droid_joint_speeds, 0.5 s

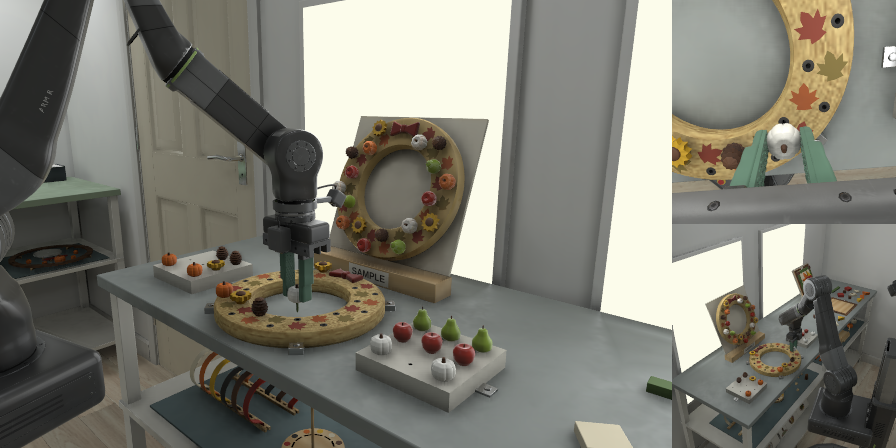R joints 38 37 94 0 49 -24, 383 -336 80, 0 0 -100, -24 -97 0, 29. Torso joints 443. Base. Camera -280 -783 384, 85 48 -23, 49 -87 0

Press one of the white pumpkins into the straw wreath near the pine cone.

[0.00, 0.13, 0.04, 0.00, -0.17, 0.00, 0.82, 0.000, 0.000, 0.000, 0.000]
